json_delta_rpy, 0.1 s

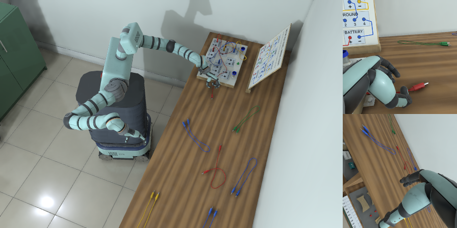R 244 -552 191, -1 -15 -99, 100 -1 -1, 81, tips 13 -10 103, 18 89 104, 3 90 105. L 697 -34 40, -4 -66 -75, -100 6 0, 14, tips 14 -21 90, 14 -58 92, 5 -37 62. Base. Camera 487 -1360 1621, -3 57 -82, 100 4 -1

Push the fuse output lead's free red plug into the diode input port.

{"left": {"position": {"x": -0.4, "y": -5.7, "z": -3.9}, "rotation": {"roll": 0.0, "pitch": 0.1, "yaw": 0.5}, "grip": 0.21, "thumb": {"thumb_x": 0.0, "thumb_y": 1.0, "thumb_z": 0.0}, "index": {"index_x": 0.1, "index_y": -1.6, "index_z": 0.2}}}
